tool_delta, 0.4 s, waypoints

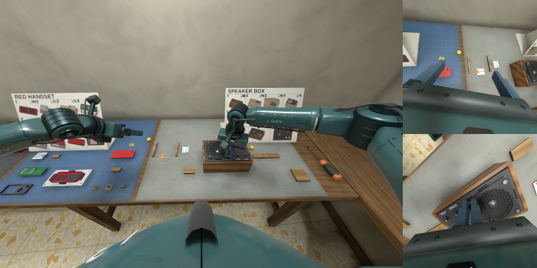R 120 467 369, -2 100 -1, -94 -1 34, 7. L -296 354 397, 19 71 68, 97 -3 -25, 110. Base. Head 0 43. Camera 571, 0 68 73, 100 0 0

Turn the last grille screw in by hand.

R500499500500500604493 L500500500 B500500500
